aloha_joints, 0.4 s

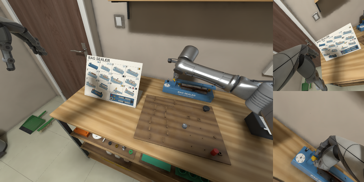R joints 70 49 -63 88 47 -76 70, 804 -238 151, 2 0 -100, 97 -24 2, 16, tips 16 35 134, 26 67 135, 7 67 135, -11 43 71. L joints 47 112 -12 130 103 -76 48, 474 400 413, 0 0 -100, -100 0 0, 104, tips 9 10 133, 25 -112 135, 6 -113 135, -11 -113 131. Torso joints 660. Base. Camera 140 7 568, 76 4 -65, 6 -100 0
[0.825, 1.963, -0.215, 2.277, 1.791, -1.319, 0.838, 1.00, 0.009, 0.010, 0.133, 0.025, -0.112, 0.135, 0.006, -0.113, 0.135, -0.011, -0.113, 0.131, 1.214, 0.849, -1.095, 1.540, 0.815, -1.330, 1.221, 0.15, 0.016, 0.035, 0.134, 0.026, 0.067, 0.135, 0.007, 0.067, 0.135, -0.011, 0.043, 0.071, 0.660, 0.000, 0.000, 0.000]

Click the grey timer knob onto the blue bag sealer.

[0.823, 1.965, -0.217, 2.277, 1.791, -1.315, 0.837, 1.00, 0.009, 0.010, 0.133, 0.025, -0.112, 0.135, 0.006, -0.113, 0.135, -0.011, -0.113, 0.131, 1.094, 1.102, -1.033, 1.894, 0.987, -1.104, 0.867, 0.15, 0.016, 0.035, 0.134, 0.026, 0.067, 0.135, 0.007, 0.067, 0.135, -0.011, 0.044, 0.071, 0.660, 0.000, 0.000, 0.000]
